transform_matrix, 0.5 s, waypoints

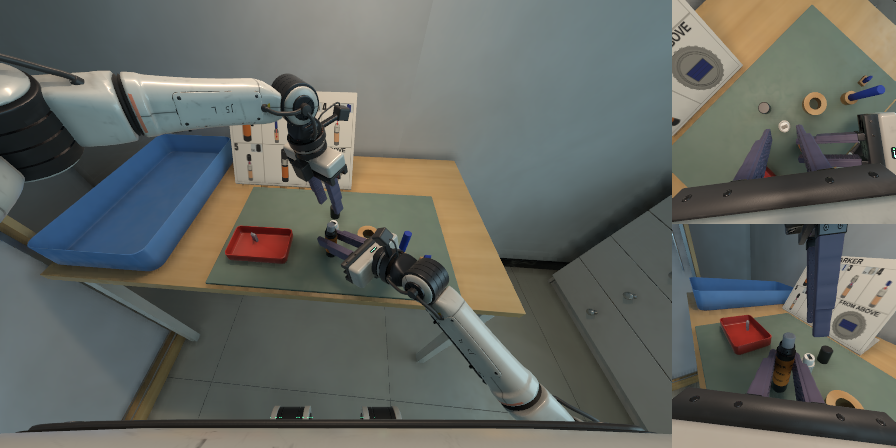R 496 20 830, 65 67 -37, 72 -70 0, 29. L 557 15 891, 13 -19 -97, -68 -73 5, 45. Base. Head 0 49. Camera 148 0 1278, 66 0 -75, 0 -100 0
right matrix: 0.256 0.717 0.648 0.496 0.265 -0.697 0.667 0.020 0.930 0.001 -0.369 0.830; gripper: 0.029
left matrix: 0.721 -0.681 0.129 0.557 -0.655 -0.730 -0.194 0.015 0.226 0.055 -0.973 0.891; gripper: 0.045
base: 0.000 0.000 0.000
head: 0.001 0.851

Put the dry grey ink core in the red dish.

right matrix: 0.263 0.717 0.645 0.496 0.273 -0.697 0.663 0.020 0.925 0.002 -0.379 0.826; gripper: 0.000
left matrix: 0.393 -0.887 0.243 0.523 -0.660 -0.456 -0.596 0.029 0.640 0.074 -0.765 0.930; gripper: 0.041
